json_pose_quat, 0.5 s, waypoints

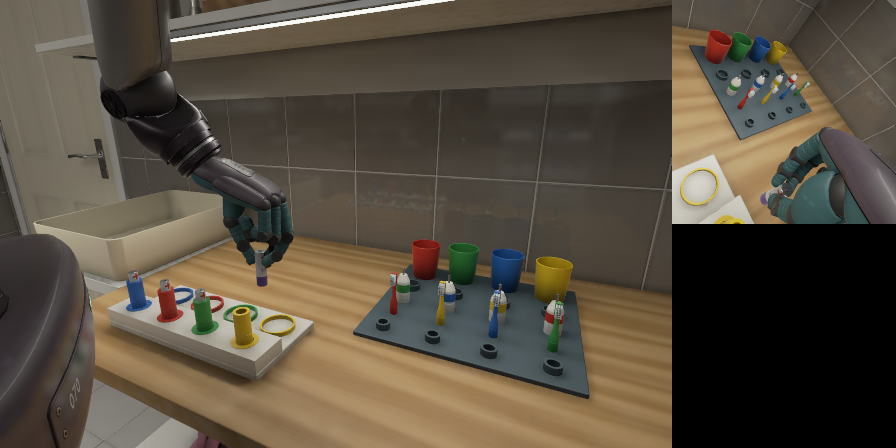R 337 222 166, 1 0 -100, 89 -46 1, 6, tips 16 35 124, 21 56 125, 4 57 125, -10 40 66, -21 39 60. Base. Camera 196 -241 351, 46 84 -29, 87 -49 -3
{"arm": {"position": [0.337, 0.222, 0.166], "rotation": [0.002, 0.855, 0.519, 0.004], "gripper": 0.006, "thumb": [0.016, 0.035, 0.124], "index": [0.021, 0.056, 0.125], "middle": [0.004, 0.057, 0.125], "ring": [-0.010, 0.040, 0.066], "little": [-0.021, 0.039, 0.060]}, "base": [0.000, 0.000, 0.000]}

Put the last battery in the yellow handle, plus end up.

{"arm": {"position": [0.311, 0.241, 0.146], "rotation": [0.001, 0.855, 0.519, 0.002], "gripper": 0.000, "thumb": [0.015, 0.043, 0.122], "index": [0.020, 0.052, 0.124], "middle": [0.005, 0.052, 0.124]}}
